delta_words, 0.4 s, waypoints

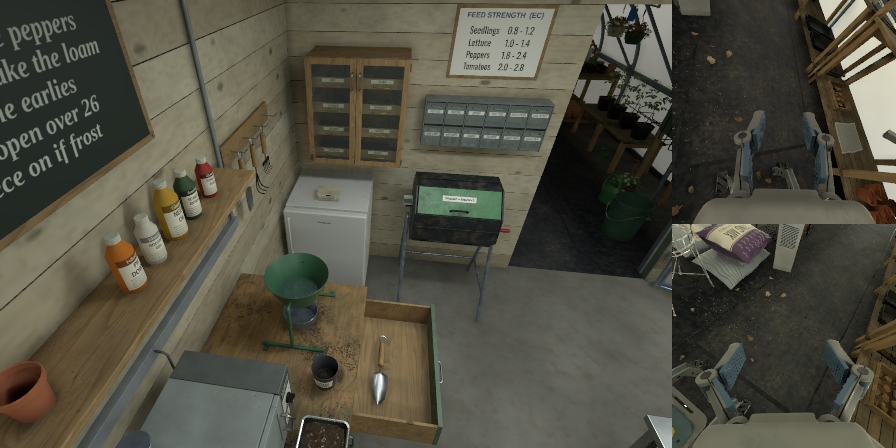R 2824 1425 9580, 25 55 -80, -86 -26 -45, 96. L 3165 1428 9539, -51 54 -67, -85 -45 28, 48. Base. Camera 2193, -1 60 80, 100 1 0

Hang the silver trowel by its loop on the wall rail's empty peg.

R right 0 L right 0 B629500503
